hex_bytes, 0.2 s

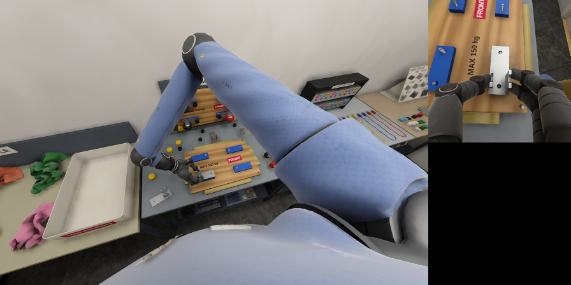R -93 783 363, 56 82 13, 27 -3 -96, 29, tips 0 -25 176, 15 26 178, -15 26 178. Camera 864, 0 79 61, 100 0 0

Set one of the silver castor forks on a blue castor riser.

7E47FD834800800800E86800800800800800800800800800
